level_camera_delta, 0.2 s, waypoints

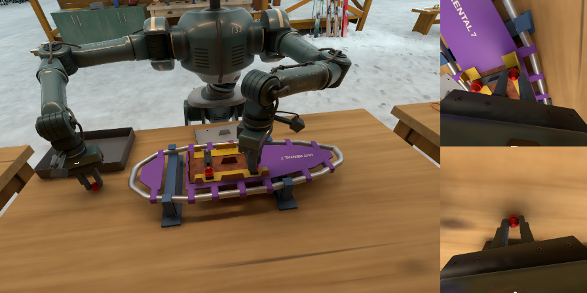R -401 478 422, 1 100 0, -92 1 -39, 22. L 73 393 402, 0 100 0, -46 0 -89, 22. Base. Camera 501, -3 64 77, 100 4 0

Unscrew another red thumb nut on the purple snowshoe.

R500502500500500500478 L499500500500446500478 B500500500
